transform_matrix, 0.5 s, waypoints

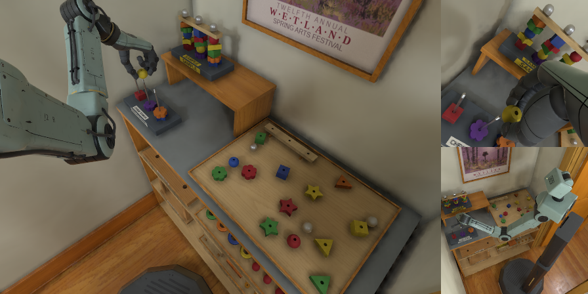R 635 267 202, -1 0 -100, 90 -43 0, 28, tips 19 31 149, 31 78 150, 8 79 150, -13 49 75. Base. Camera 55 -283 678, 59 25 -76, 39 -92 0
matrix: 0.428 0.904 -0.005 0.635 0.904 -0.428 -0.001 0.267 -0.003 -0.004 -1.000 0.202; gripper: 0.028; thumb: 0.019 0.031 0.149; index: 0.031 0.078 0.150; middle: 0.008 0.079 0.150; ring: -0.013 0.049 0.075
base: 0.000 0.000 0.000

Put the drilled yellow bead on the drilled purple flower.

matrix: 0.429 0.903 -0.005 0.640 0.903 -0.429 0.000 0.277 -0.002 -0.004 -1.000 0.183; gripper: 0.013; thumb: 0.020 0.034 0.148; index: 0.031 0.076 0.150; middle: 0.008 0.077 0.149; ring: -0.013 0.050 0.074
